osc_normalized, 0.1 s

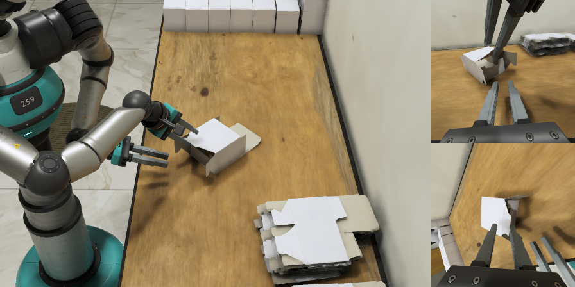R 217 337 121, 6 62 -78, -2 -78 -62, 28. L 181 272 53, 64 69 -33, 73 -68 1, 21. Camera 962 -306 1027, -51 51 -69, 70 71 0

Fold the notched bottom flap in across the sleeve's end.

[-0.006, -0.038, 0.052, 0.000, 0.000, 0.000, -0.19, -0.001, 0.001, 0.018, 0.000, 0.000, 0.000, -0.20]
